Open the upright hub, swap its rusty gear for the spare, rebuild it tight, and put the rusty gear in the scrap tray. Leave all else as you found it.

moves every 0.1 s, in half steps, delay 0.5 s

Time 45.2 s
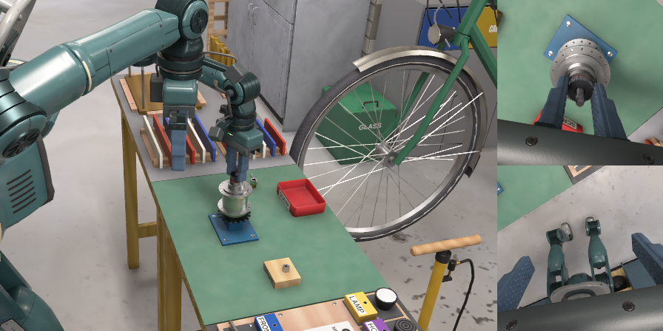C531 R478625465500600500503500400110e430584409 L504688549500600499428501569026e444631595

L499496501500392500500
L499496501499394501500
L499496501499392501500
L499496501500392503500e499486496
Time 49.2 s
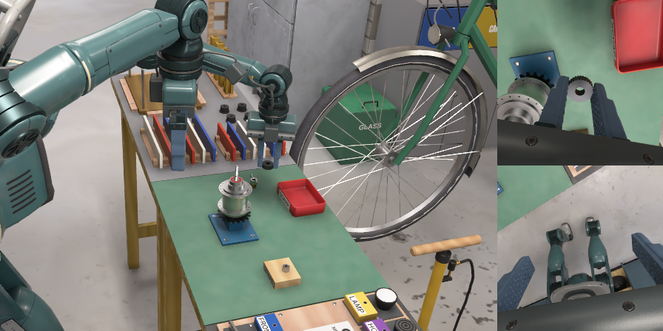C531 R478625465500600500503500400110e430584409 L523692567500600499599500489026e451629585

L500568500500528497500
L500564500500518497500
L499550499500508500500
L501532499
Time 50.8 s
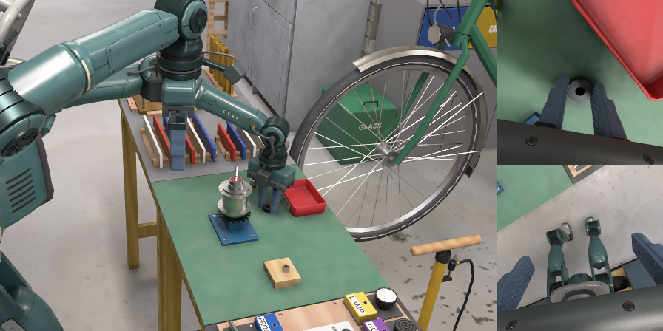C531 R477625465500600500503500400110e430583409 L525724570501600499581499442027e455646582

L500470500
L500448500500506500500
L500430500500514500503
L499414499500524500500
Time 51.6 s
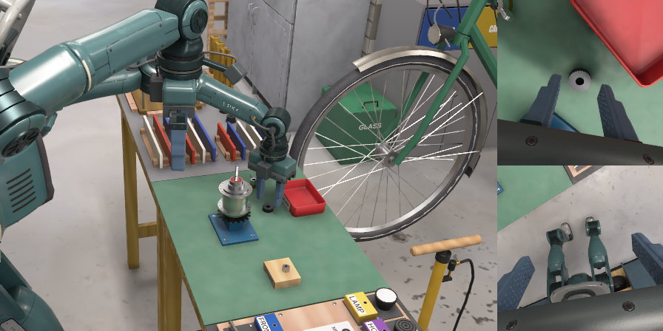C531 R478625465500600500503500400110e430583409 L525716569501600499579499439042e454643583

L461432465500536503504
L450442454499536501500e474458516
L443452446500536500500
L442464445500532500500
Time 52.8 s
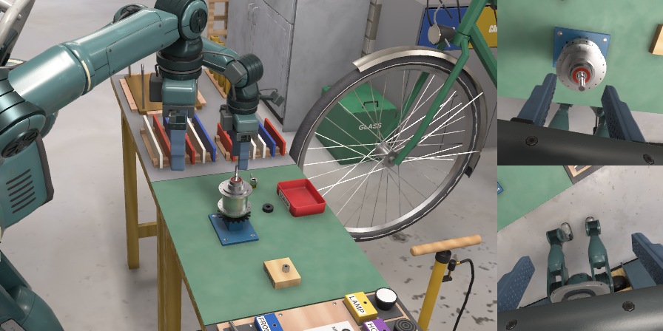C531 R477625465500600500503500400110e430584409 L504680550501600499522499403052e442620593

hold
hold
L500500500500500500474
hold
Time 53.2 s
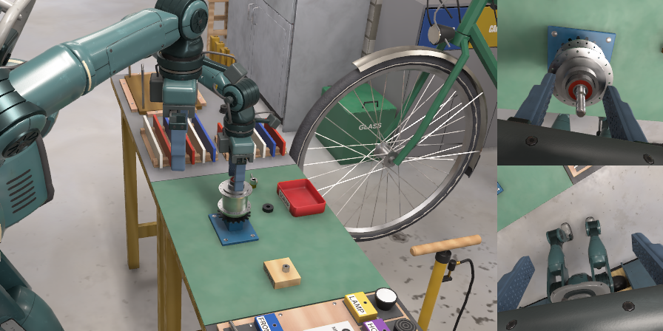C531 R478625465500600500503500400110e430584409 L503693549501600499521499402055e444625593

hold
hold
hold
hold
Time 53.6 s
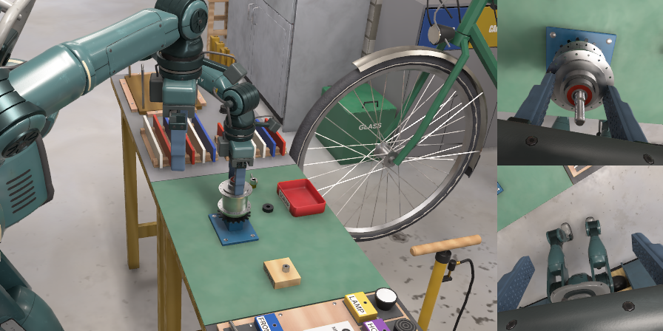C531 R478625465500600500503500400110e430584409 L504695549501600499521499402055e444626593

hold
hold
L500486500
L499470501
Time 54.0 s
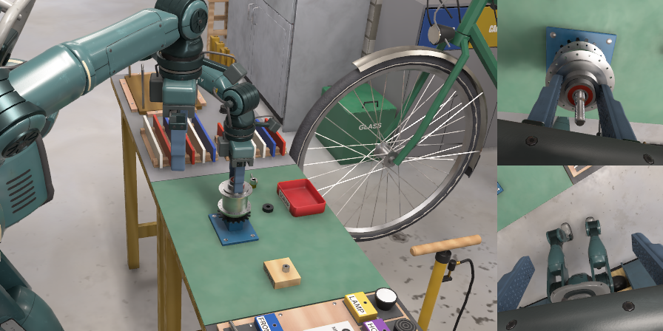C531 R478625465500600500503500400110e430584409 L504695549501600499521499402039e444626593

L500444500
L500426500e490466496
L500416500e490462493
L500412500e492466491
L499412499e493470490
L499418501e490468490
L492436521
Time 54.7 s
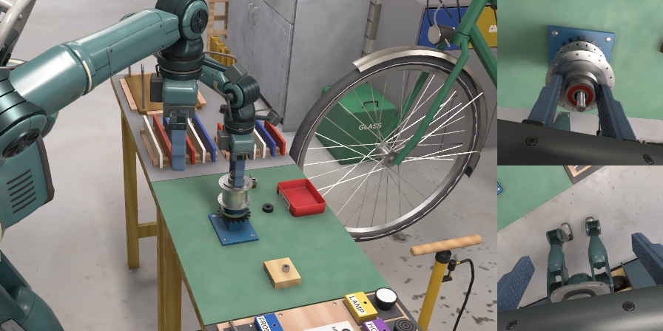C531 R478625465500600500503500400110e430584409 L503688549501600499521499402039e443624594

L486458544
L479484567
L473504581
L470528587
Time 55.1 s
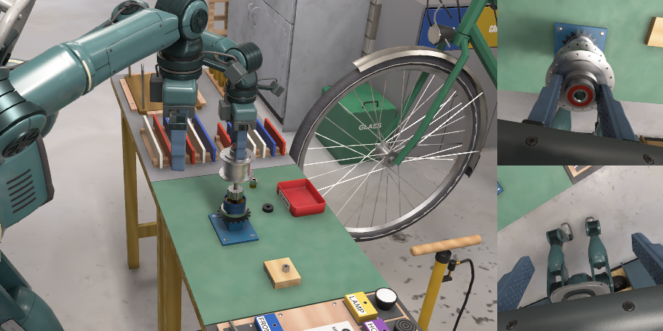C531 R478625465500600500503500400110e430584409 L503670549501600499521499402039e441617592

L471548580
L477572560
L485588539
L492596521e493528515
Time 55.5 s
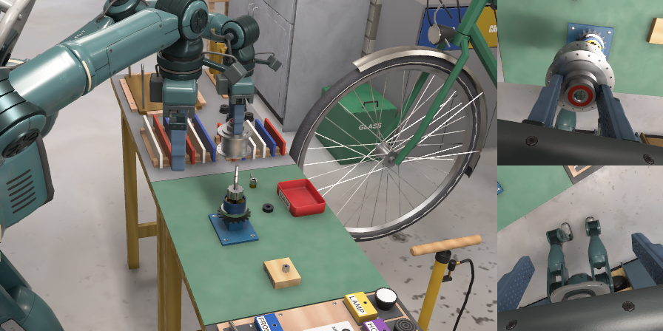C531 R478625465500600500503500400110e430584409 L500661558501600499521499402039e436614596

L497600508
L499600501
L499598499
L499582499
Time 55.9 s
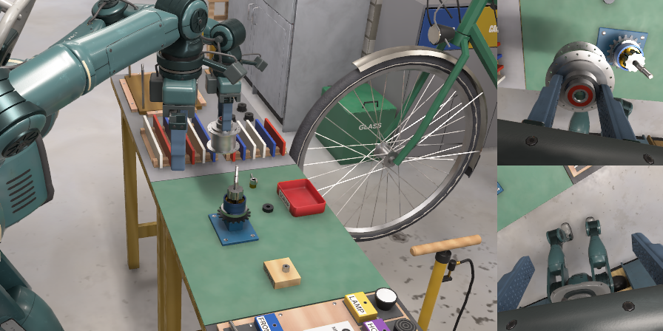C531 R477625465500600500503500400110e430584409 L494671575501600499521499402039e427621607

L499564499
L499544499
L500528500
L500512500
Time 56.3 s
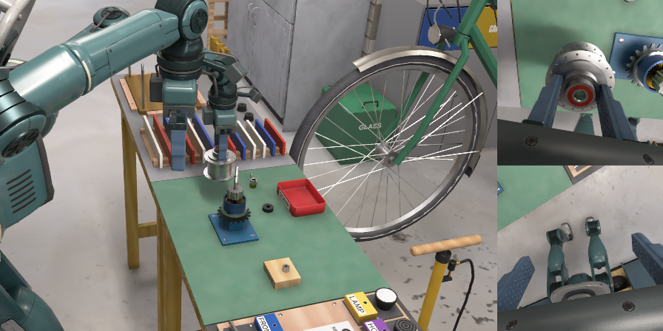C531 R478625465500600500503500400110e430584409 L494693578501600499521499402039e426629610

hold
hold
L500502500500500500515
hold
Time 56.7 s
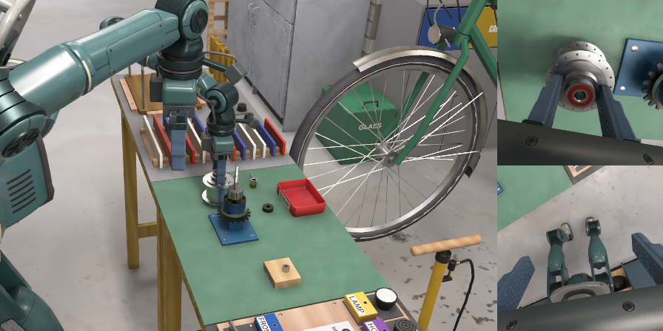C531 R478625465500600500503500400110e430584409 L494709577501600499521499402039e428634610

hold
hold
L500498500
L500486500
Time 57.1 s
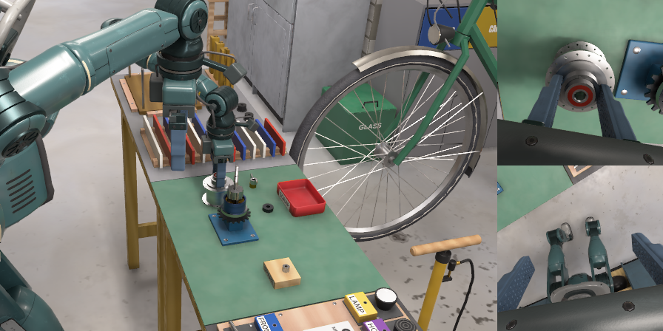C531 R478625465500600500503500400110e430584409 L494710577501600499521499402039e429635610

L500470500
L502448496502500496500
L499434487502500490505e483472505
L495440457503500477500
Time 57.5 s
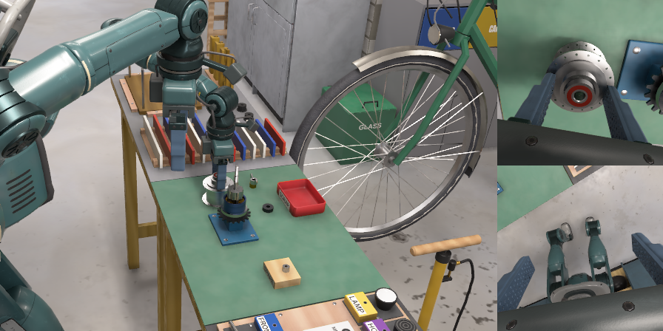C531 R477625465500600500503500400110e430584409 L494710577501600499521499402055e429635610

L492456428506500469509
L492470408506500466500
L494478404506500466503
L501484411506500469500e530474471
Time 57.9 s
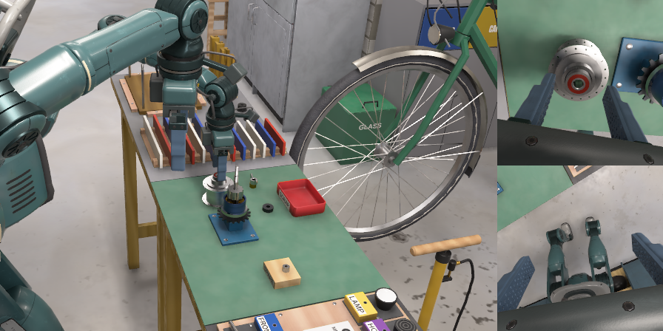C531 R478625465500600500503500400110e430584409 L494702577503600500521499402054e427633610

L510490427506500475500e538474464
L536498460502500484500e536488468
L558506491499500493500
L554510507
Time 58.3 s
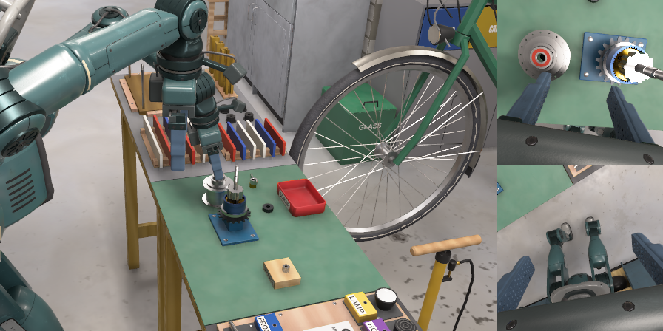C531 R477625465500600500503500400110e430583409 L492693561526596505521499402067e425628611

L537508506500500500500
L520504503
hold
hold
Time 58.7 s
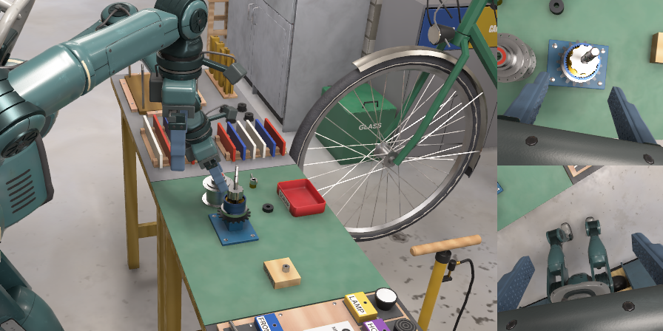C531 R477624465500600500503500400110e430584409 L498691548541591508521499402067e432623604

hold
hold
L501512501
L500528503
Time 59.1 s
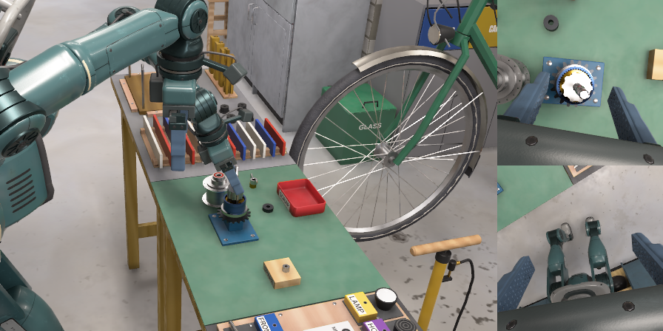C531 R478625465500600500503500400110e430583409 L504693549541591508521499402067e436624601

L500546503
L503556503503500500500
L501552501
L500536500
L500518500
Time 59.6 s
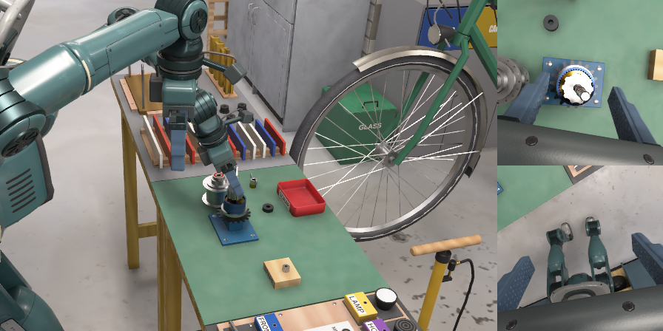C531 R477625465500600500503500400110e430583409 L505694549542591508521499402067e436625601

hold
hold
L500498500500500500475
Le499492499
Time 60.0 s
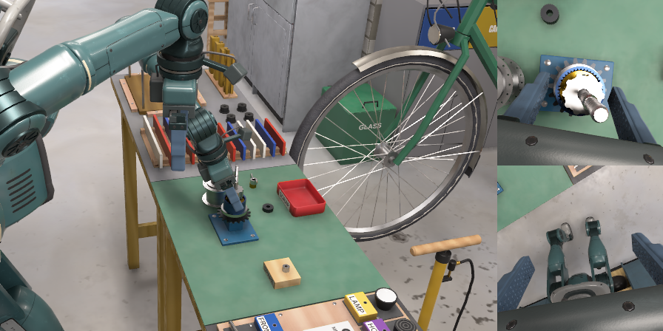C531 R478625465500600500503500400110e430583409 L505705550541591509521500402067e439630601

hold
hold
hold
hold
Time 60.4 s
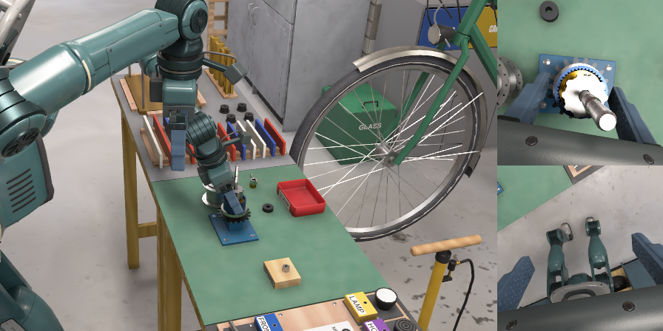C531 R478625465500600500503500400110e430583409 L505707550542590509521500402067e439631600

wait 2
L500488500
L500470500
L500446500
L499430499
L500418500
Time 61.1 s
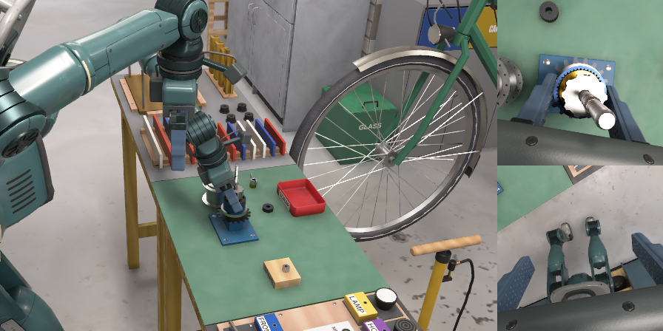C531 R478625465500600500503500400110e430584409 L505706550542590509521500402052e439630600

L500414500e482462501
L500414500e483462500
L499420496e486466497
L491438479
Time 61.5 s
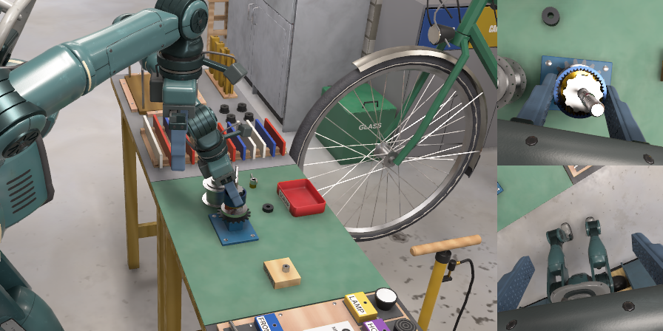C531 R478625465500600500503500400110e430584409 L505700550542590509521500402052e438628601

L481460457
L473484434
L466506419
L464528416
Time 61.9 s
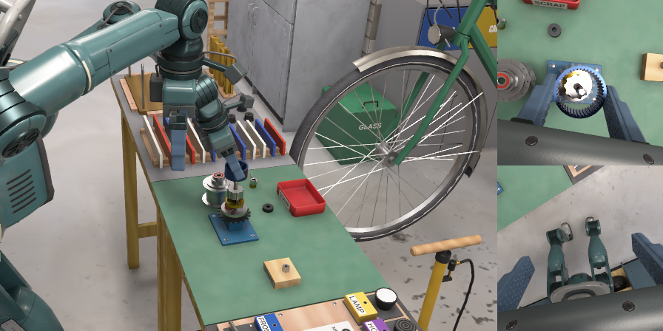C531 R477625465500600500503500400110e430584409 L504682550542591509521500402052e434620601

L465548423
L473572440e539510457
L481590460e538524464
L489600480e534538475
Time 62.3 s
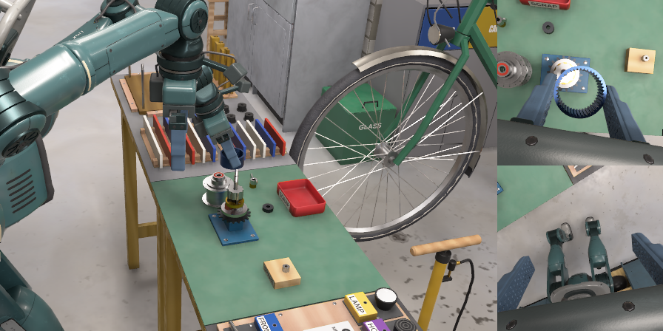C531 R477625465500600500503500400110e430584409 L501673541542590509521500402052e435615597

L495604491e531548484
L499602499e529552486
L499598501e524550488
L499586501e520544486
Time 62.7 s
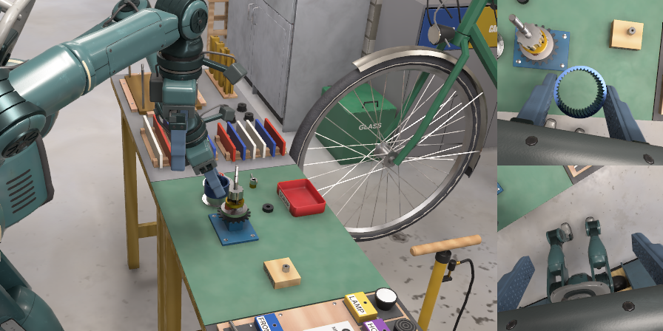C531 R477625465500600500503500400110e430584409 L494683524542590509521500402052e444615587

L499570499
L499546499
L499528501
L499512501
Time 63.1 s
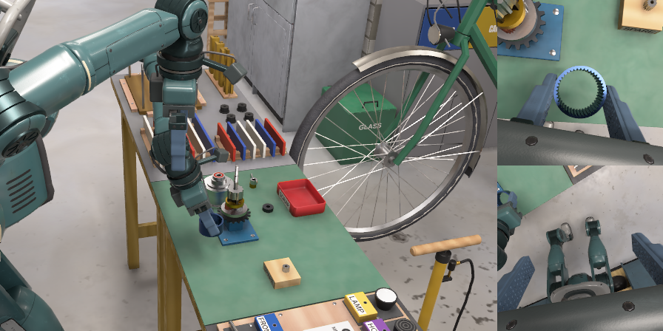C531 R478625465500600500503500400110e430584409 L492705522542590509521500402052e451624582

L500504500
hold
hold
L500504500499500501515
